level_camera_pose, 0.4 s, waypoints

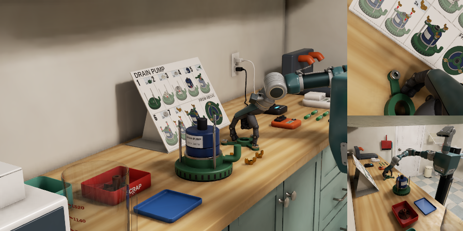R 230 502 1617, -1 100 -1, -76 0 66, 63, tips 14 8 124, 23 86 125, 6 86 125, -10 40 66, -21 39 60. Camera 523, -1 25 97, 100 3 0
R558626654499600499424500566063t500500500i500500500m500500500r500500500l500500500

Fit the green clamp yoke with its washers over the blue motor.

R558626654499600499424500566049t501508500i500492500m500494500
